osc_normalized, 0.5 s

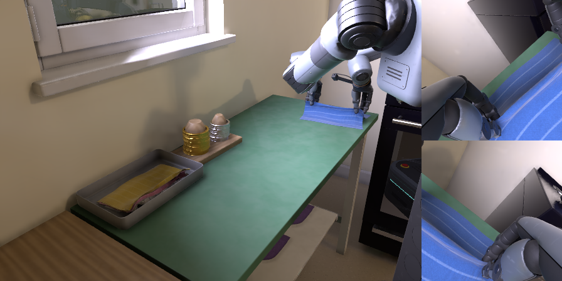R 566 -90 831, 2 -3 -100, 71 -71 3, 0, tips 17 42 124, 24 57 126, 6 56 125, -13 48 121. L 693 47 830, -1 0 -100, -64 77 1, 0, tips 17 -43 124, 24 -58 125, 6 -56 125, -13 -50 121. Base. Camera -682 654 1344, 90 -10 -43, -13 -99 -3

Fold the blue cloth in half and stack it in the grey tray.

[-0.003, 0.000, 0.030, 0.000, 0.000, 0.000, 0.99, 0.000, 0.000, 0.000, 0.000, 0.000, 0.000, 0.000, 0.000, 0.000, 0.000, 0.000, 0.000, 0.002, 0.000, 0.030, 0.000, 0.000, 0.000, 1.00, 0.000, 0.000, 0.000, 0.000, 0.000, 0.000, 0.000, 0.000, 0.000, 0.000, 0.000, 0.000, 0.000, 0.000, 0.000]
